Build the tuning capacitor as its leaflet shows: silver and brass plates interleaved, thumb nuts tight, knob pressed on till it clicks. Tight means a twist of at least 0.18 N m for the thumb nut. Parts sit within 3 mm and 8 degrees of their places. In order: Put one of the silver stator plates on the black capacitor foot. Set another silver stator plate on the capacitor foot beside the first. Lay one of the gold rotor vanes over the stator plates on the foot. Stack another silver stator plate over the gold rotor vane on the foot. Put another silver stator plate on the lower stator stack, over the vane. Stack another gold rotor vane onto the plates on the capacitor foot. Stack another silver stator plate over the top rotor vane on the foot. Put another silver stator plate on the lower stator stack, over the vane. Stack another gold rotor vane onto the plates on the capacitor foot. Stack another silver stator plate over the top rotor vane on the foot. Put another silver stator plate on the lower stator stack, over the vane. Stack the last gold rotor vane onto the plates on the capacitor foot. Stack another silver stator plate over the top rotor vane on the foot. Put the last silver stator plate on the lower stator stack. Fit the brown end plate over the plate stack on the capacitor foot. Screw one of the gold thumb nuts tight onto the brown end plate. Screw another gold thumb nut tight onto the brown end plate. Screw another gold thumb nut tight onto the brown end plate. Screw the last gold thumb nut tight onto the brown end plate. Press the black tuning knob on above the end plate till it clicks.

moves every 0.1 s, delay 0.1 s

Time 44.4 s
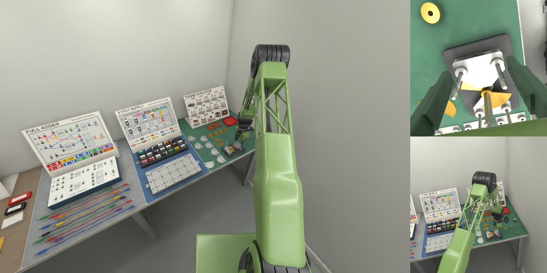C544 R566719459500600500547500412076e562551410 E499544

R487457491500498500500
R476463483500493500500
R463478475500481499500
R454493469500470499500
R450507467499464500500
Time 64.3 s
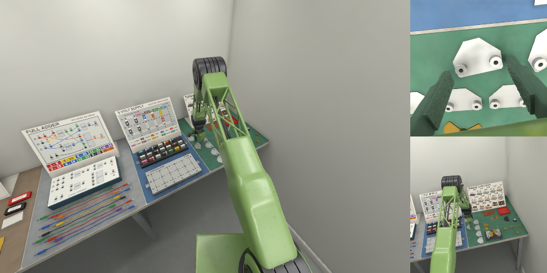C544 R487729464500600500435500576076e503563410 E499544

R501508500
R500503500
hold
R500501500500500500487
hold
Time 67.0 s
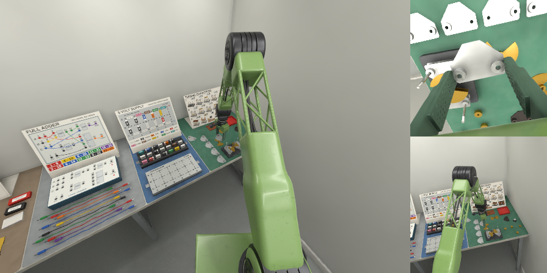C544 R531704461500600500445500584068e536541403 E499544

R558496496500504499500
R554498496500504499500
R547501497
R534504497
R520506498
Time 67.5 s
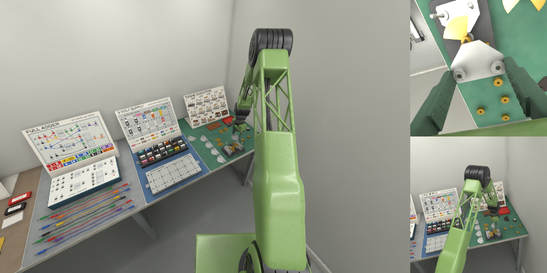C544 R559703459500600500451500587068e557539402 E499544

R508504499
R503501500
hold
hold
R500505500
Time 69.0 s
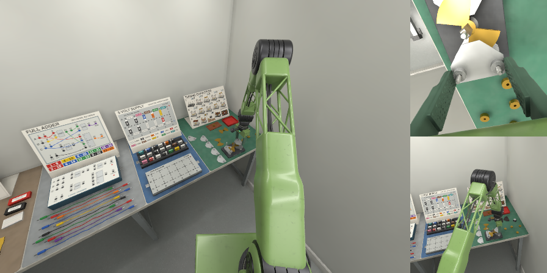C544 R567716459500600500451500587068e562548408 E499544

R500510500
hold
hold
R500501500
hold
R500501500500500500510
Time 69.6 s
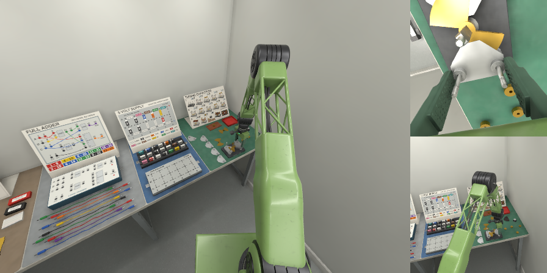C544 R567721459500600500451500587068e562552410 E499544

R500501500500500500508
hold
hold
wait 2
R500491500
R500482500
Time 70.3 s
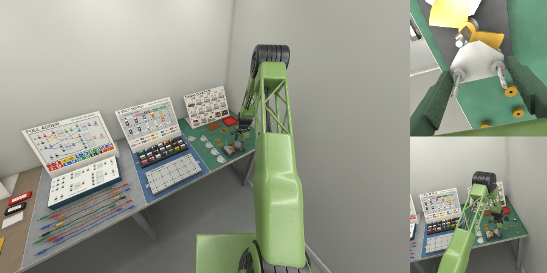C544 R567721459500600500451500587076e562552410 E499544

R500470500
R498463500
R491463498
R480470495
R463480492
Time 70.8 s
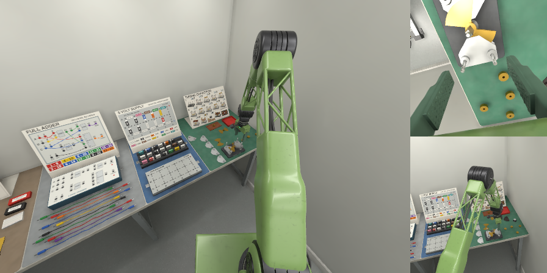C544 R564703458500600500451500587076e560540403 E499544

R449490488500499500500
R442500486
R441511487500498500500
R444522488
R449530489499499501500
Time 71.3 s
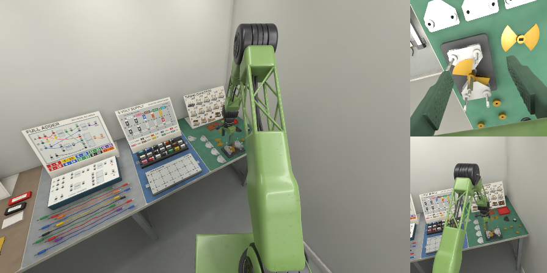C544 R539702452501600501450500586076e541535399 E499544

R461538491499499501500
R474542494
R486534497
R494523498
R499511499
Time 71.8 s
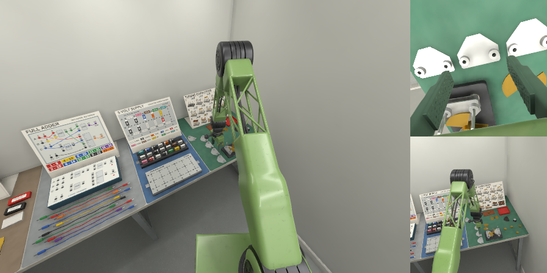C544 R520720448500600499448501586076e526549407 E499544

hold
hold
hold
R500506501
R500513501
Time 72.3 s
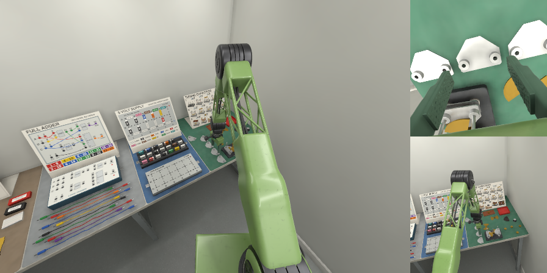C544 R520724448500600500448500586076e526551409 E499544

R501517501
R501517500
R500512500
R499508500
R500504500
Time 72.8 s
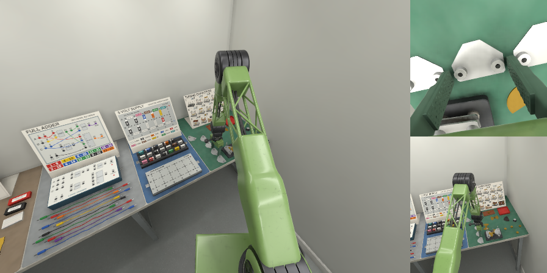C544 R520731448500600500448500586076e526557412 E499544

hold
R500500500501500500486
hold
R500500500500500500500
hold
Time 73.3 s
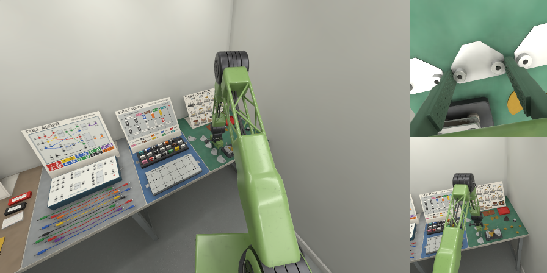C544 R520732448500600500448499586069e525558412 E499544

hold
hold
R500500500500500500492
hold
hold
hold
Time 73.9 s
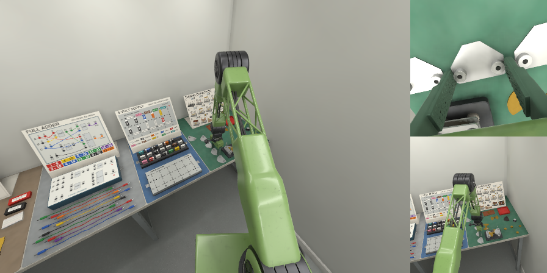C544 R520732448500600500448500586068e526558412 E499544

hold
R500491500
R500482500500501500500
R501473499500509500500
R502470500500518500500
R503474500500528500500
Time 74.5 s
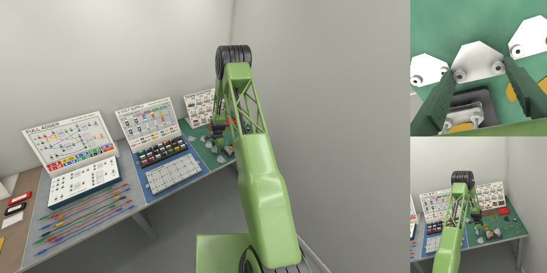C544 R521723448500600501457499590068e526553409 E499544

R503481499499535500500
R503487499499538500500
R504487500500539500500
R505487500500539500500
R505489499500539500500
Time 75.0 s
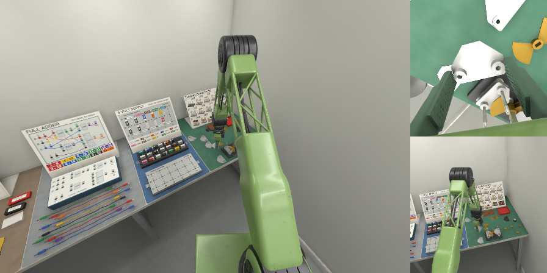C544 R522714448500600500522500597068e528544404 E499544

R505489499500539500500
R506488500500539500500
R507489500500538500500
R508490499500538500500
R508491499500539501500
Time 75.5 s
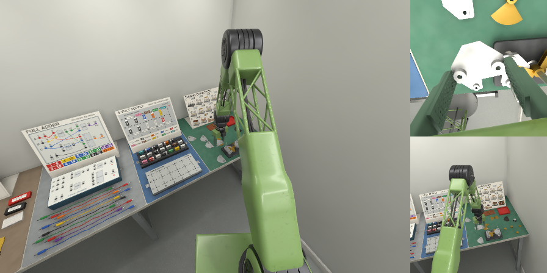C544 R525708448500600500577500563068e531539401 E499544

R509491499500539501500
R510492500500539500500
R510492499500538500500
R511494499500538500500
R512496499500539500500
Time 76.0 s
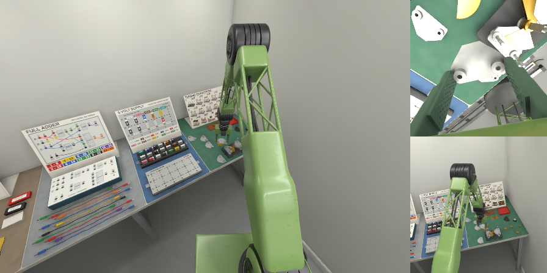C544 R531703447500600500599500488068e535535399 E499544

R512497499500539500500
R513498498500539500500
R515499498500539500500
R517501499500537500500
R517504499500527500500
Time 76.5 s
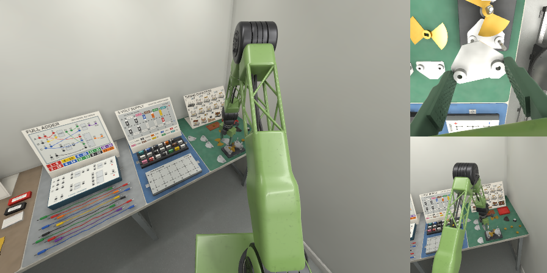C544 R538702446500600500566500425068e540533398 E499544

R515507499500515500500
R510505499500506500500
R504502499500502500500
hold
hold
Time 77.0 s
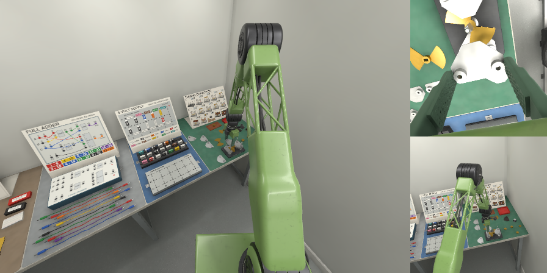C544 R544704446500600500548500412068e545535399 E499544

R500505500499500500500
R500509501
R500510501
R500507500
R500506499
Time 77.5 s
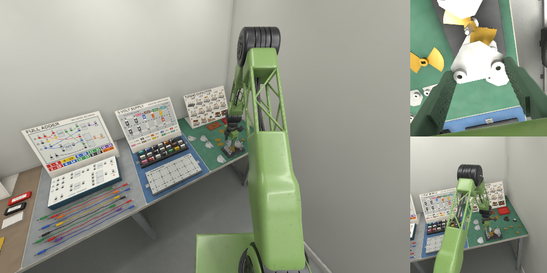C544 R544707446500600499548499412068e545537401 E499544

R499508500
R500512500
R500518500
R500522500
R500521500
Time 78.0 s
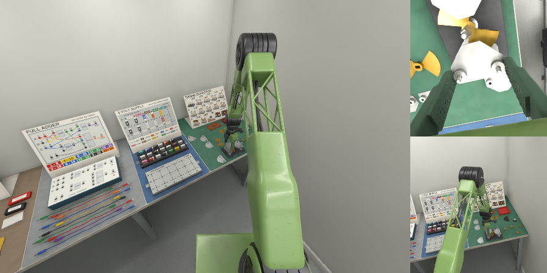C544 R544715446500600499548499412068e545542404 E499544

R500516500
R500510501
hold
hold
R500501500500500500510
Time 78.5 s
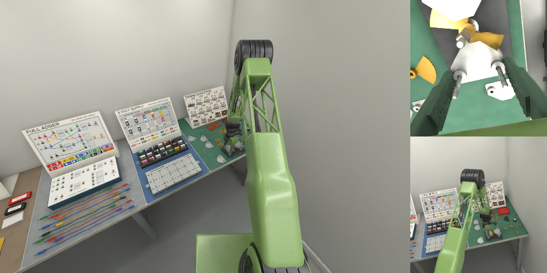C544 R544720446500600499548499412068e544548408 E499544

R500501500500500500508
hold
hold
hold
hold
R500491500
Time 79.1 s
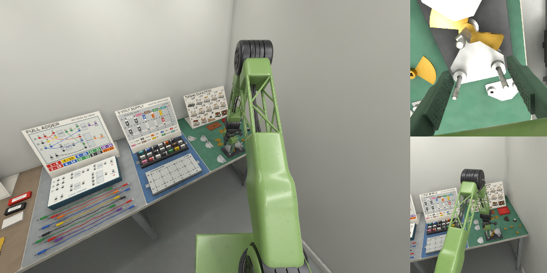C544 R544721446500600499548499412076e544548408 E499544

R500481499
R500469499
R500462501500500500460
R499460507499500500460
R499465517500500500460
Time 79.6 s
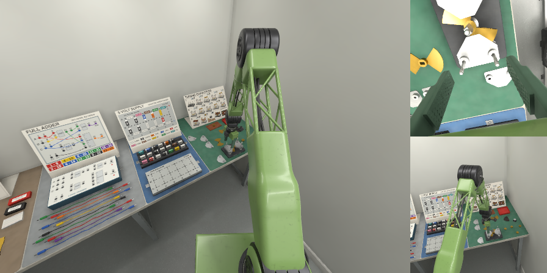C544 R544706447500600499548499412071e545538402 E499544

R499480534500500500461
R499495548
R498509556500499500500
R498517558
R498523559501499500500
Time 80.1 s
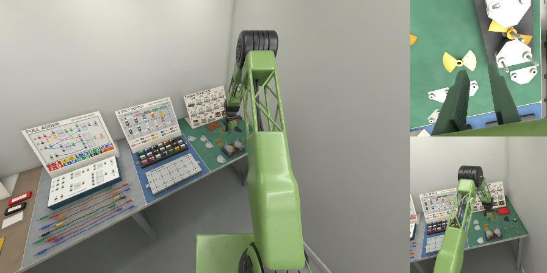C544 R543701469500600499549499413027e544540403 E499544

R498528558
R498531556501499500500
R498532555
R498532551
R498530545502499500500
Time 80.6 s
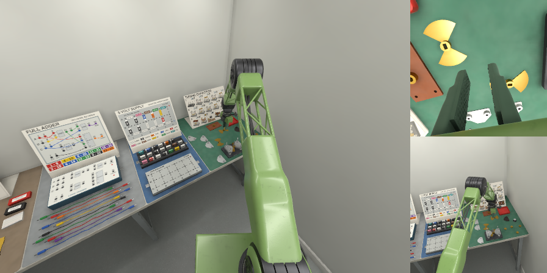C544 R541715497500600499550499413027e544567418 E499544

R499523532
R500516520501500500500
R500508510
hold
hold
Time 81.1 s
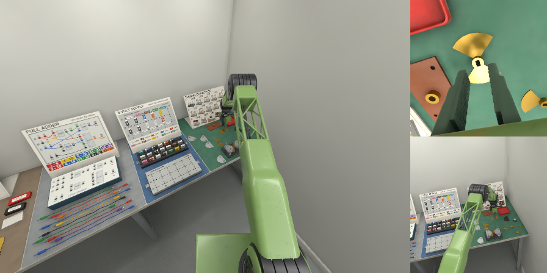C544 R541725512500600500551500414027e543585425 E499544

hold
R500507500500499500500
R500514501
R500518501500499500500
R500517501
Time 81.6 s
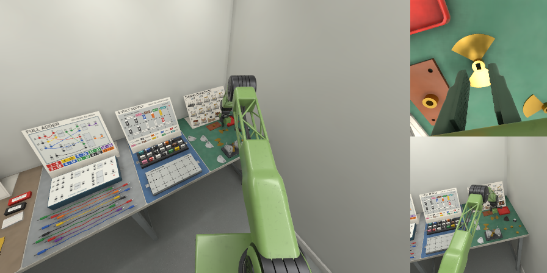C544 R541729512500600500551500414027e543587426 E499544

R500513500
R500509500
hold
hold
R500500500500500500486
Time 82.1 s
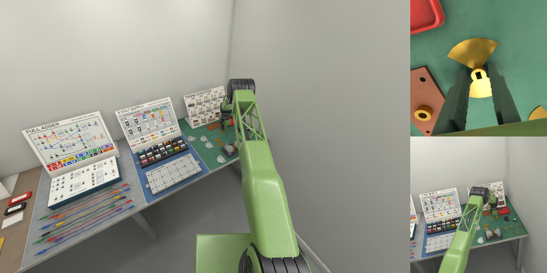C544 R541734512500600500552500415027e543592427 E499544

hold
hold
hold
hold
hold
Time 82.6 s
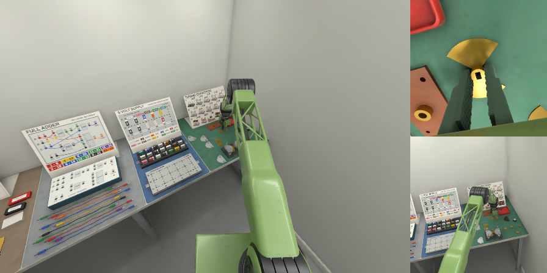C544 R541734512500600500552500415018e543592427 E499544

R500500500500500500492
hold
hold
R501491500
R501481497
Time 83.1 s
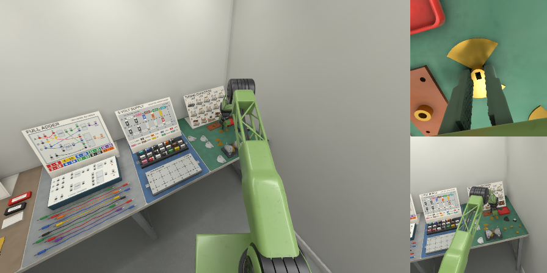C544 R541734512500600500552500415017e543592427 E499544

R503468486500498500500
R506461473500496500500
R509460459500493500500
R511465450500490500500
R513471444499487500500
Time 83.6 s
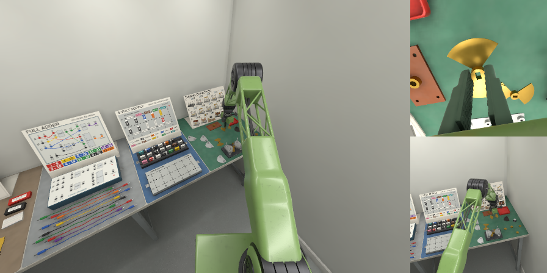C544 R544716499500600501559501419017e545571420 E499544

R514475441499487500500
R514480439499487500500
R514484439499487500500
R513489442499489500500
R512495447499492500500
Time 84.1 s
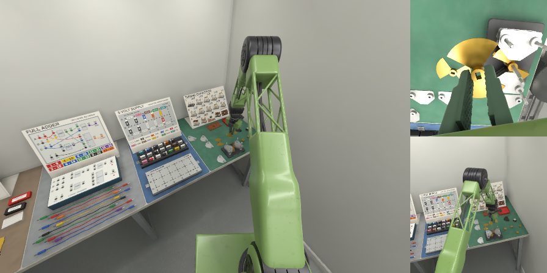C544 R551705470500600501575501434017e550545406 E499544

R508503462
R505508478499498500500
R502507491
R501503497
hold
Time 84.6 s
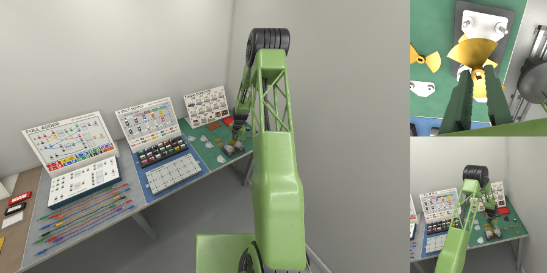C544 R555706452500600500580501440017e553538402 E499544

hold
hold
hold
R500503500
R500506500
R500507500
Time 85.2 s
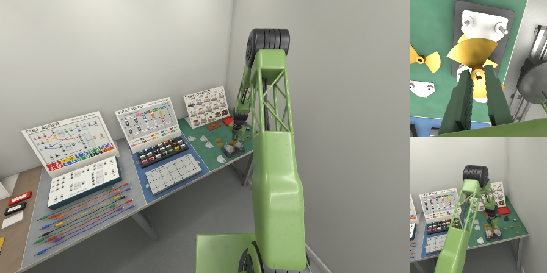C544 R555707452500600500580500440017e553539402 E499544

R500506500
R500505500
R500505501
R500505500
R500506500
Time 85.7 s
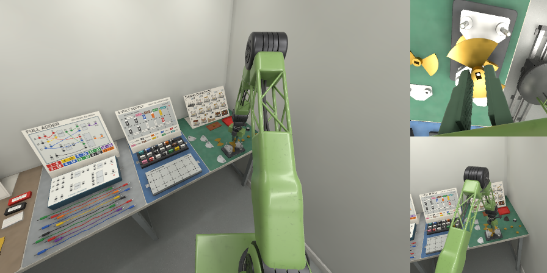C544 R555710452500600500580500440017e553542404 E499544

R500508500
R500511500
R500517500
R500521500
R500518500
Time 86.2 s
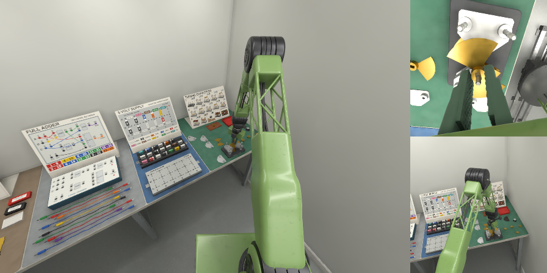C544 R555715452500600500580500440017e553546407 E499544

R500511500
hold
R500501500
hold
hold
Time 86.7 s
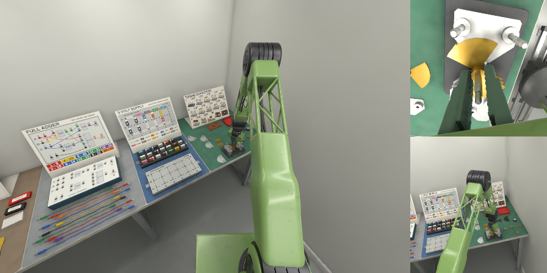C544 R555721452500600500580500440017e553550410 E499544

hold
hold
hold
hold
R500500500500500500510
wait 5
R500492500
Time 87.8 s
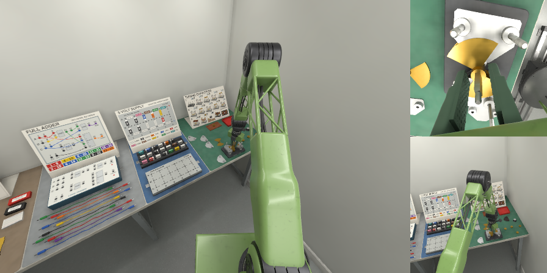C544 R555721452500600500580500440028e553550410 E499544

R500482500
R500470500
R499464500
R495461502
R488464505500500500540
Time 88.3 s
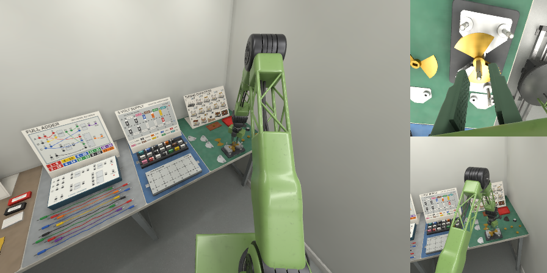C544 R555710452500600500580500440028e553541404 E499544

R473474512500499499540
R458485517500498500540
R448498521499496500535
R446505523499495500500
R445511523500495500500
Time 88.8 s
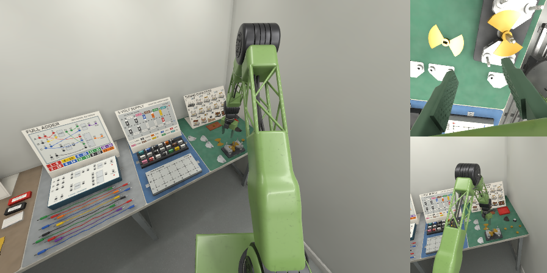C544 R541698458500600500581500442062e541535400 E499544

R445514522501496500500
R445517522501496500500
R446519523500495501500
R447520522500495501500
R448520522501495500500
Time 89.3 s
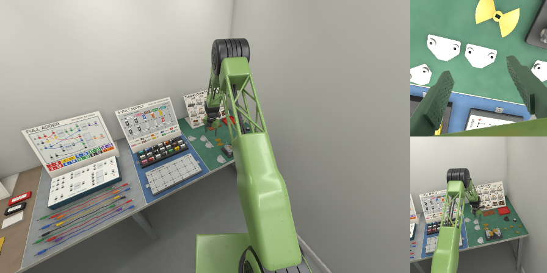C544 R508706471500600500587500450076e520548406 E499544

R447522522501495500500
R448523521500496500500
R453523520500497500500
R459521517
R471516513
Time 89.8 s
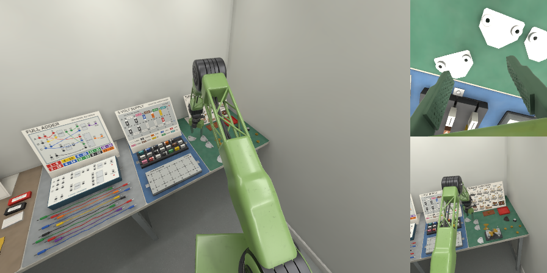C544 R480718482501600499590499457076e502566411 E499544

R482511508
R492505504
hold
hold
hold
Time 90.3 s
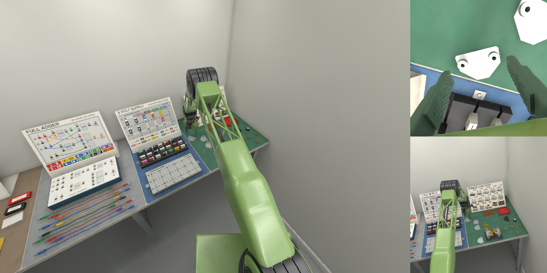C544 R471723486501600500590499457076e496574412 E499544

hold
R499507500
R499513500
R499518501
R500516500500501501500
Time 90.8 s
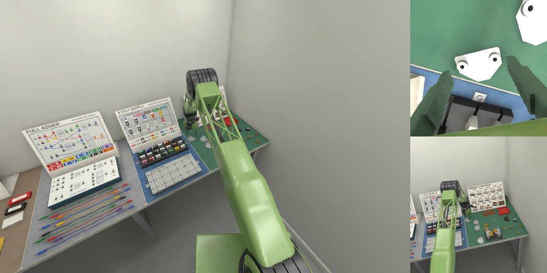C544 R471725486501600500590500457076e495576413 E499544

R500513500
R500509500500500500500
hold
hold
R500500500500500500487
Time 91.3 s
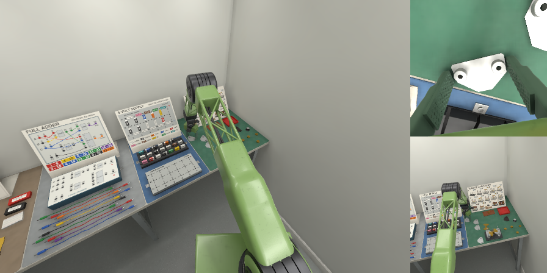C544 R470732486500600500590500457076e495581415 E499544

R500500500
hold
hold
hold
hold
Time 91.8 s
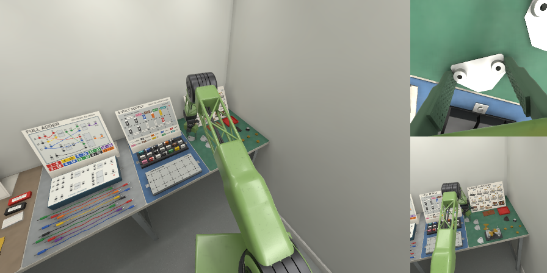C544 R470732487500600500590500457068e495581415 E499544

R500500500500500500490
hold
hold
hold
hold
R500492500
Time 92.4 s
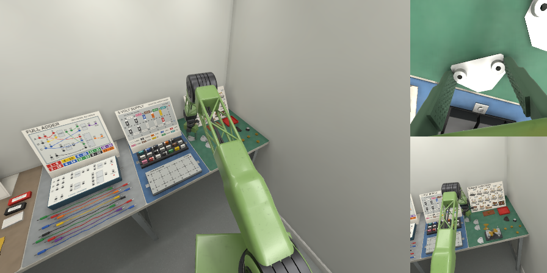C544 R470732487500600500590500457068e495581415 E499544

R503482499
R512470496500501500500
R524465493500502500500
R538466489500505500500
R549471486500509500500
